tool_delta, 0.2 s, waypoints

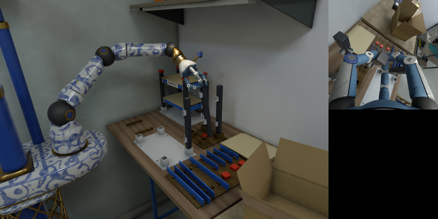R 149 333 1027, 51 58 -64, -78 0 -62, 16, tips 0 -24 146, 10 9 143, -5 8 141. Base. Camera 649, -3 40 92, 100 7 0

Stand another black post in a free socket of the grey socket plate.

R499508488523501483485t501530483i483478483m502479493 B500500500
